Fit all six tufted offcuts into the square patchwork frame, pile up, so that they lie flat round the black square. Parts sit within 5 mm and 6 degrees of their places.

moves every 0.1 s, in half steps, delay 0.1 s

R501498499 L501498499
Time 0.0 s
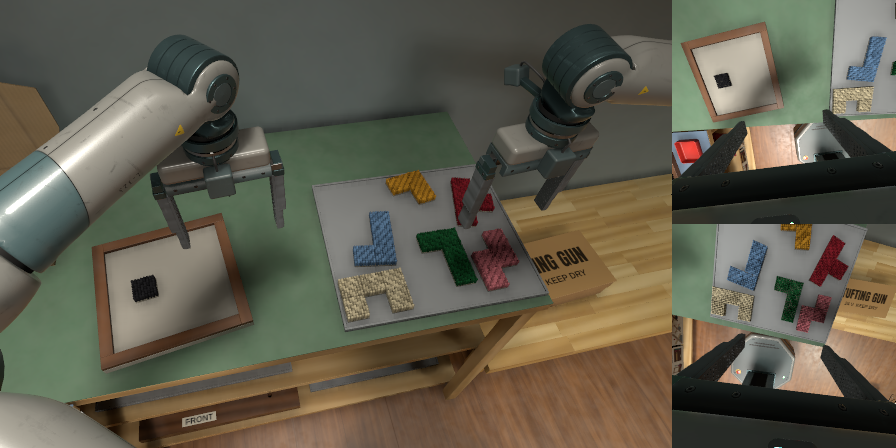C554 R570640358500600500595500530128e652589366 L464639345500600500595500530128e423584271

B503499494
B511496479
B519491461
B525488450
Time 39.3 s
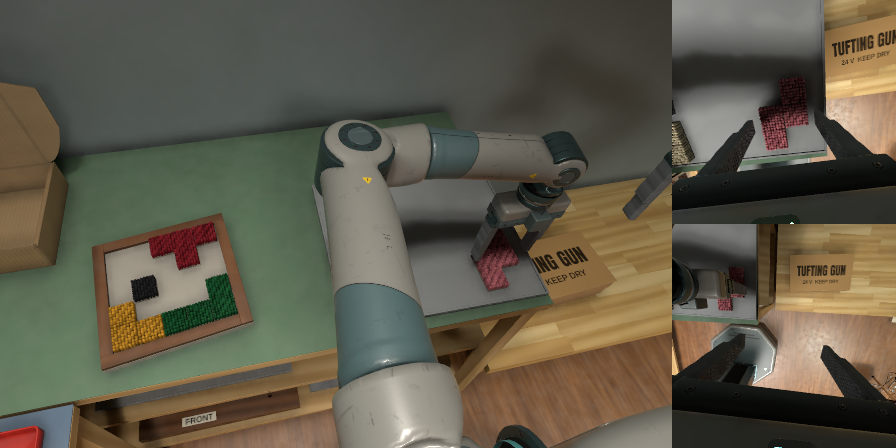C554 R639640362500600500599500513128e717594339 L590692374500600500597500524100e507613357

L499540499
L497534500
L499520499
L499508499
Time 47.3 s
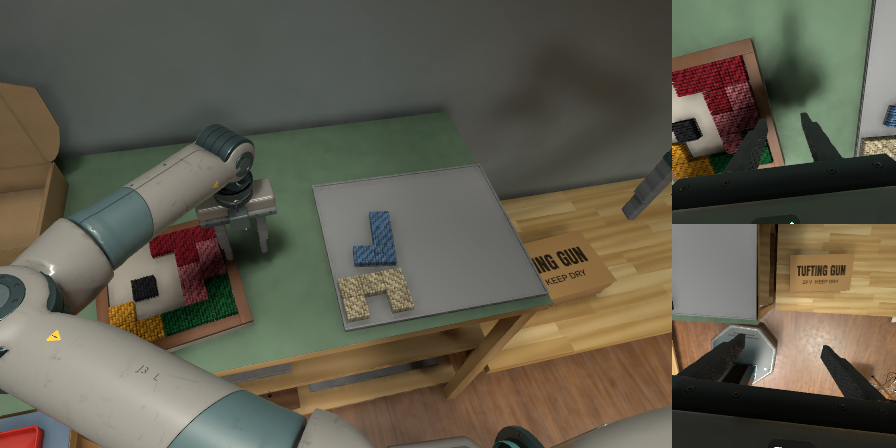C554 R638640362500600500599500513128e717594339 L463687368500600500596500528056e422608294

L661498538500514500500e570496617
L661498538499514499500
L661500538499514499500
L661506538500516497500
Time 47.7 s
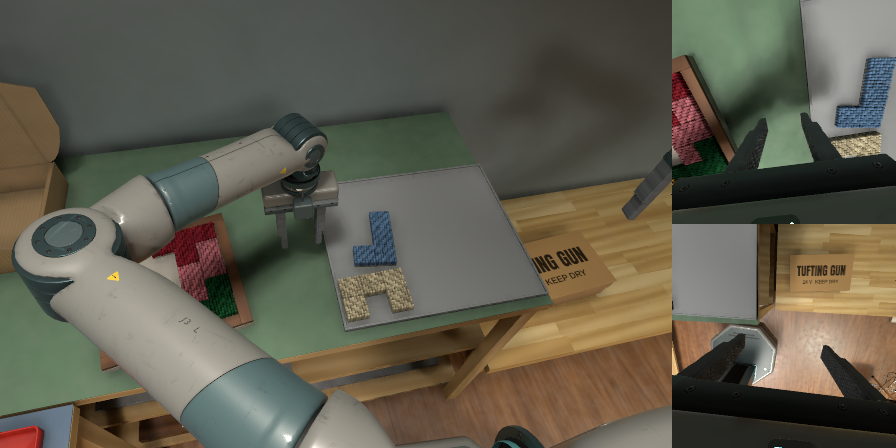C554 R638640362500600500599500513128e717594339 L493687376499600500598501519056e437608317

L661512538501516499500
L651518536501514499500
L637520533501512499500e600512585
L602518524501510499500e579510561
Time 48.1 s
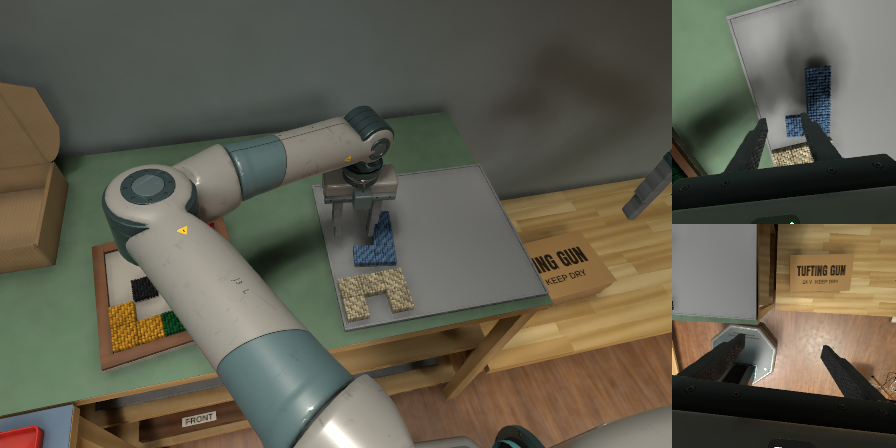C554 R638640362500600500599500513128e717594339 L516689382500600500599500511056e449609330

L566514513
L532508506
hold
hold
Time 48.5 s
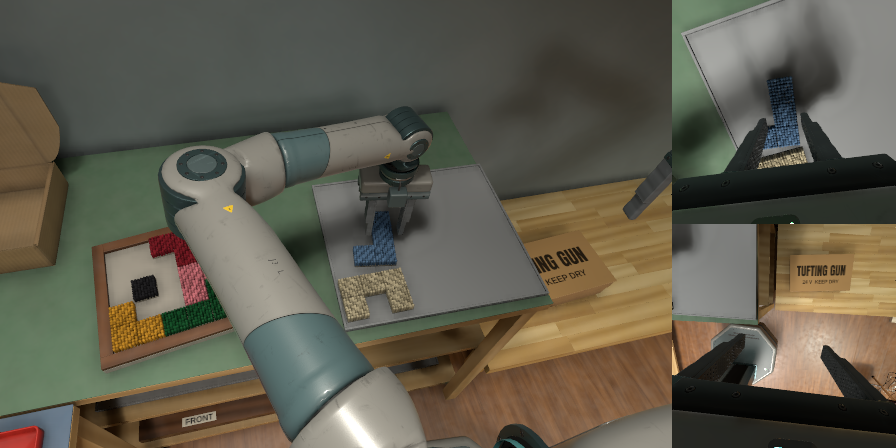C554 R639640362500600500599500513128e717594339 L530692385500600500600500507056e460611339

hold
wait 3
L496498498
hold
hold
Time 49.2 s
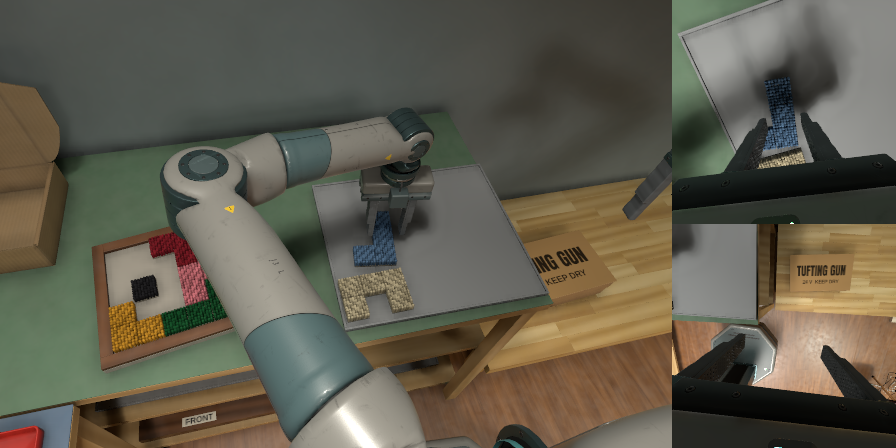C554 R639640362500600500599500513128e717594339 L530692385500600500600500507056e460611339

hold
hold
L499516499
L499532499
L499540499
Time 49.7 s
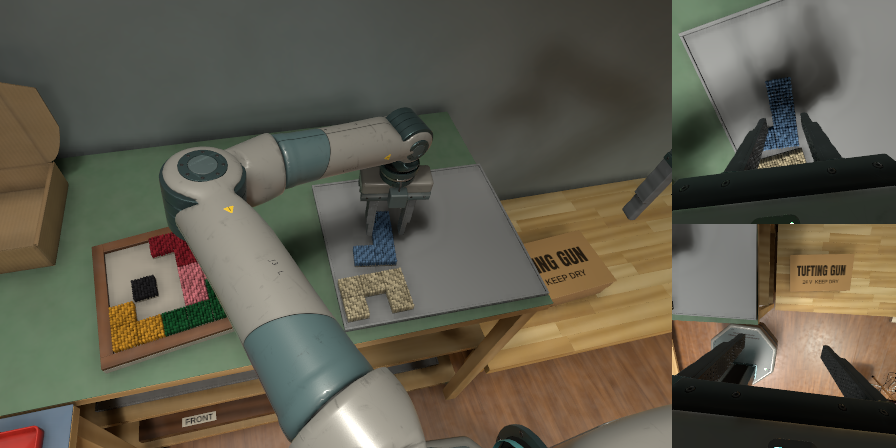C554 R639640362500600500599500513128e717594339 L530692385500600500600500507056e460611339

L499534499
L499522499
hold
hold
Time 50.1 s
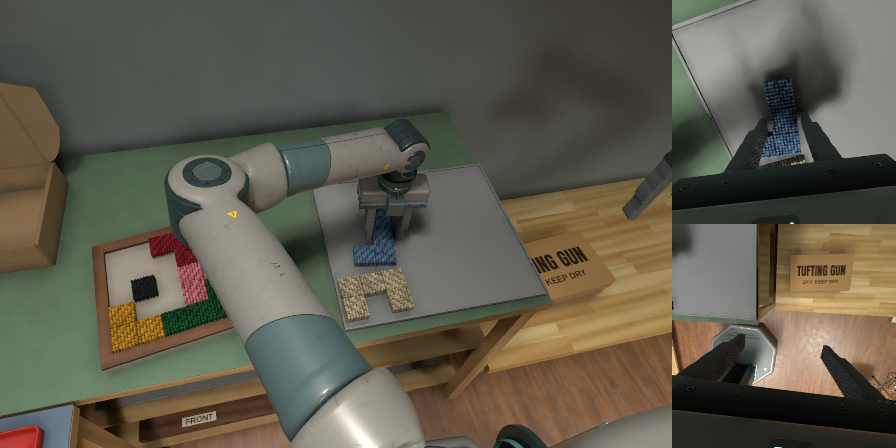C554 R639640362500600500599500513128e717594339 L530699385500600500600500507056e460615339

hold
L499498499500500500477
hold
hold
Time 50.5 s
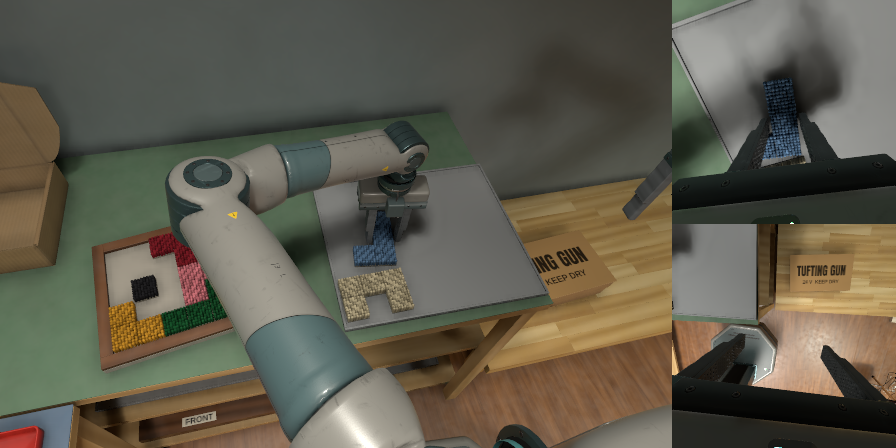C554 R639640362500600500599500513128e717594339 L530699385500600500600500507043e460615339

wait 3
L500482497
L499464499
L496446498500496500500
L488438495500490500500
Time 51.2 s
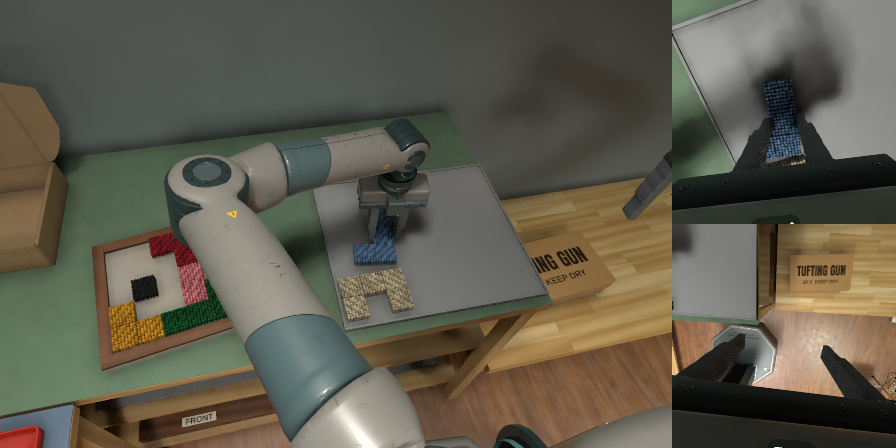C554 R639640362500600500599500513128e717594339 L530696385500600500600500507043e460613338

L461440489500470500500
L429446483500448500500
L392464476500424500500
L368478470500406500500
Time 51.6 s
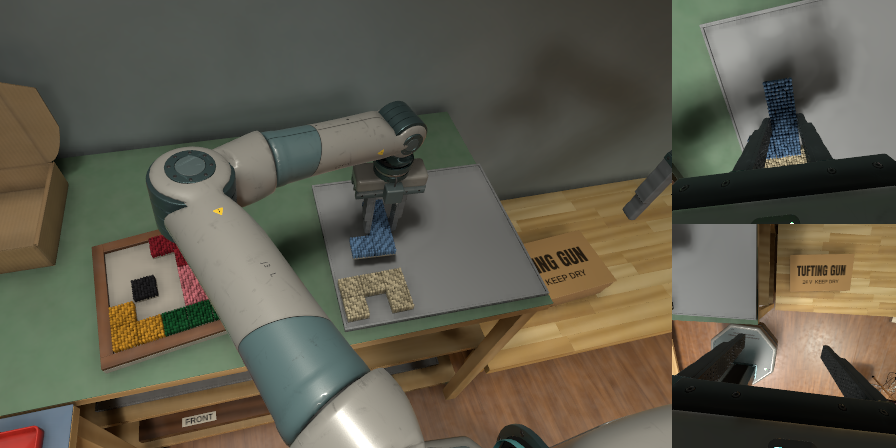C554 R639640362500600500599500513128e717594339 L525687384500600500598500521043e455609336

L356490468500394500500e408490416
L350494468500390500500
L350496468500388500500
L349498466497388500500
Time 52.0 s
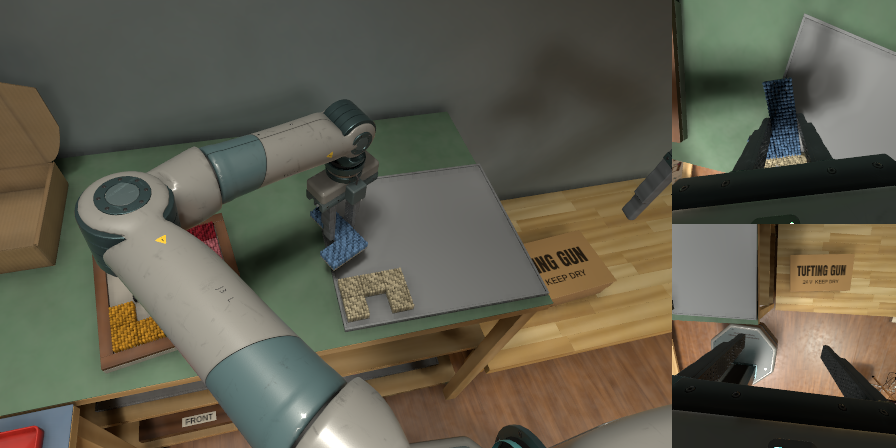C554 R638640362500600500599500513128e717594339 L503685380500600501571499570043e440607322

L349500466497388500500
L349500466499388501500
L350498468500388500500
L350498468501390501500e452500411
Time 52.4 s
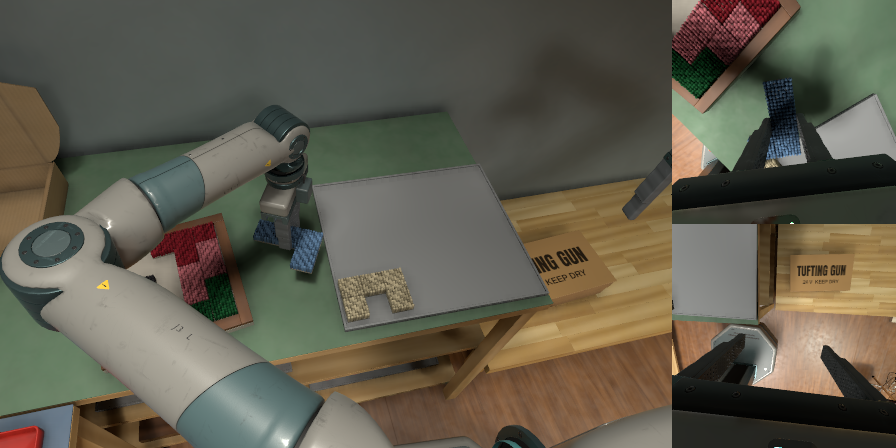C554 R638640362500600500599500513128e717594339 L475685374500600500507500600043e426608301

L350498468501390501500e459494419
L350498468500390503500
L350498468500388500500
L349498466500388500500
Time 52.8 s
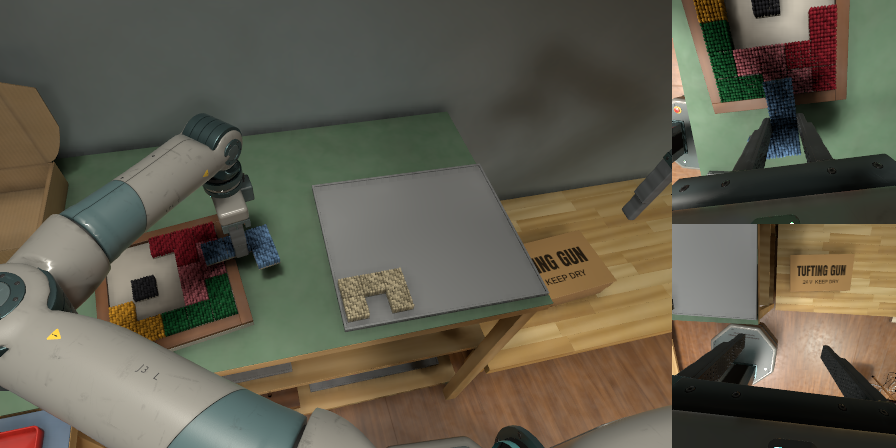C554 R638640361500600500599500513128e717594339 L453685369500600500454500589043e421607291

L349498466500388500500
L352500467500388503500
L352504467500388503500
L353510468500390503500
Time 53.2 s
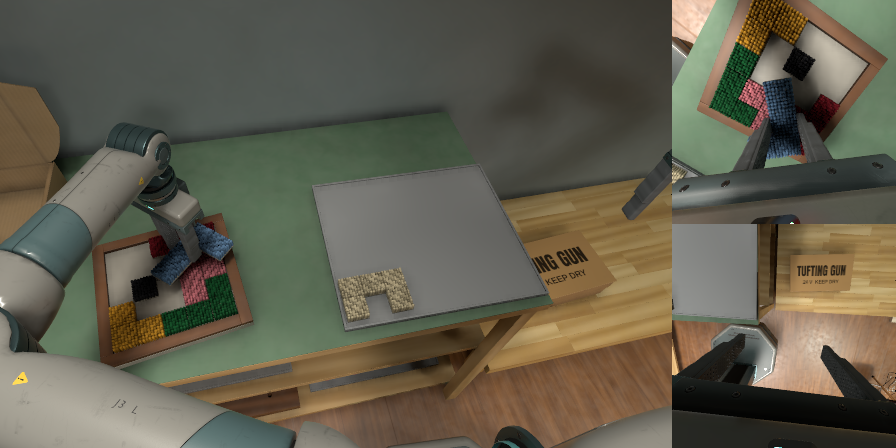C554 R638640362500600500599500513128e717594339 L428685364501600500410501543043e417608280

L360514470501396501500e494502484
L374518473501406501500
L405516478500430503500
L438512485500454503500
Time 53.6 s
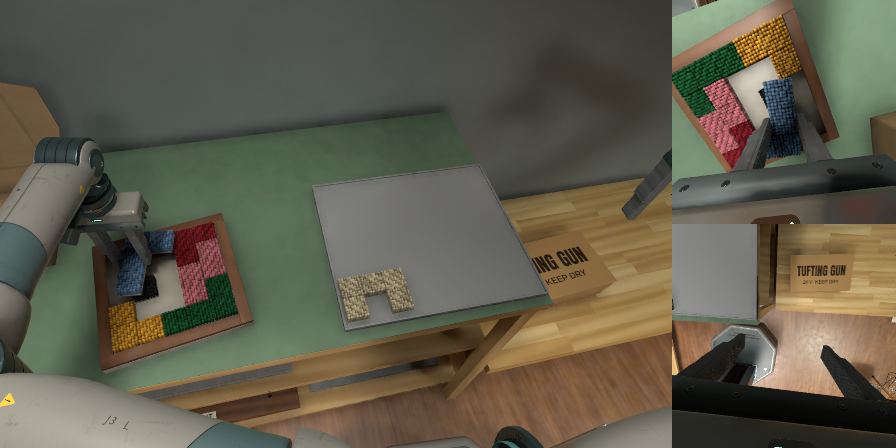C554 R638640362500600500599500513128e717594339 L404688359501600500401501484043e416609275

L471506491
L489500497
L497496497500498500500
hold
